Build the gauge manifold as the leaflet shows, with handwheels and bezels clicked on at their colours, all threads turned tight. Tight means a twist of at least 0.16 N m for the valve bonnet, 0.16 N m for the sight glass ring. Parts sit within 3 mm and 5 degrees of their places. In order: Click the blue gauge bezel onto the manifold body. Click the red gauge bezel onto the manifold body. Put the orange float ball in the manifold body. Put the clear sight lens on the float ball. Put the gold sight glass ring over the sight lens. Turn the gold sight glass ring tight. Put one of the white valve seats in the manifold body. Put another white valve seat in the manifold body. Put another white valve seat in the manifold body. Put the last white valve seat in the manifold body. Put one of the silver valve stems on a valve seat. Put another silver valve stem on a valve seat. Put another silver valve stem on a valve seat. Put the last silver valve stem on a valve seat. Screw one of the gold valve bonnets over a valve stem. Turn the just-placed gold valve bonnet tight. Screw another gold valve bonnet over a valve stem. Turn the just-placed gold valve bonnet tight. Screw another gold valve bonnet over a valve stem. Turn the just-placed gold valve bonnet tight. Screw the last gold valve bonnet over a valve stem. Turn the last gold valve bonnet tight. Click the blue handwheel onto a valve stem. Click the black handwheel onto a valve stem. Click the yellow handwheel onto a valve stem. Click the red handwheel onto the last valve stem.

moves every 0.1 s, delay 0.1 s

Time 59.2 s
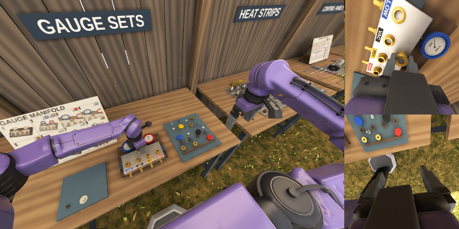C546 R570595329500600500592500539094e624569272 L456647325500600500451500587031e398569270

L499500500500564500500
L499500500500565500500
L499500500500565500500
L499500500500565500500
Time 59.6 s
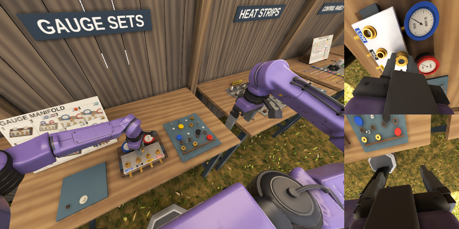C546 R570595329500600500592500539094e624569272 L456647325500600500527500596031e398566270

L499500500500564500500
L499500500500564500500
L499500500500565500500e503495501
L499500500500565500500
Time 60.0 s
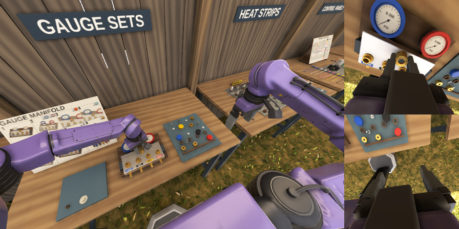C546 R570595329500600500592500539094e624569272 L456647325500600500587500549031e399564270

L500500500500555500500
L500500500500534500500
L500500500500515500500
hold
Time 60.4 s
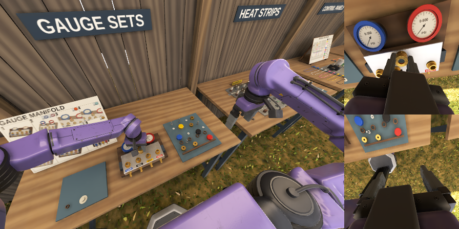C546 R570595329500600500592500539094e624569273 L456646325500600500600500502031e400562270

hold
hold
L500500500500500500510
hold
hold
